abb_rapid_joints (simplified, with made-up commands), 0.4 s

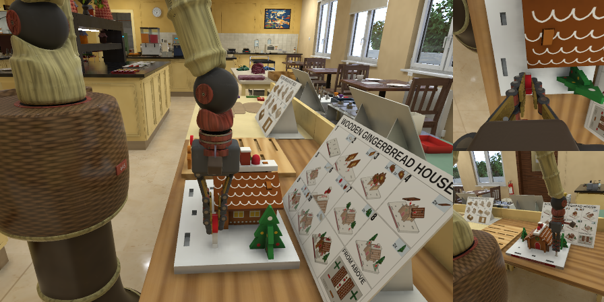R joints 22 25 42 91 0 22 -123, 505 -193 84, -1 0 -100, 98 19 -1, 11. Torso joints 350. Base. Camera 594 -718 445, -12 93 -35, 99 13 1
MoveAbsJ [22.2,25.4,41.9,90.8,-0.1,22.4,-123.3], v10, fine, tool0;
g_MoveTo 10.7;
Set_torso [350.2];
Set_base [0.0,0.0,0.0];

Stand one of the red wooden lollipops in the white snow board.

MoveAbsJ [22.2,25.5,42.0,90.8,0.0,22.3,-123.4], v10, fine, tool0;
g_MoveTo 26.9;
Set_base [0.0,0.1,0.0];
